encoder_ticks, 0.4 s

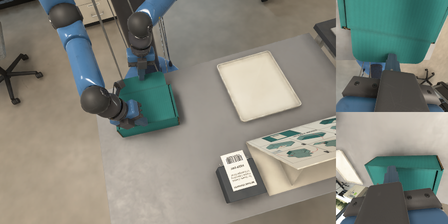R joints -13 20 73 23 -88 13, 544 -21 108, 0 40 -92, 1 -92 -40, 0. L joints -37 -11 110 5 -86 38, 345 -3 98, 14 -21 -97, 0 -98 21, 0. Torso joints 798. Base. Camera 862 73 805, -43 0 -90, 19 98 -10
1904,2272,2882,2312,1048,2190,0,1632,1928,3299,2101,1073,2477,0,798,0,0,2048

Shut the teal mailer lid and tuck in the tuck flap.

1888,2297,2804,2295,1099,2187,0,1636,1930,3295,2103,1074,2473,0,798,0,0,2048
